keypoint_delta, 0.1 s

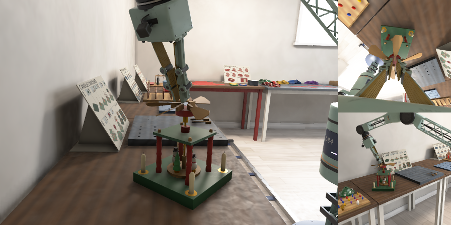R 33 101 687, 27 91 33, -76 0 65, 14. Camera 381, 1 22 97, 100 -3 0

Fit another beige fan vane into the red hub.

R500475507500500499501500499
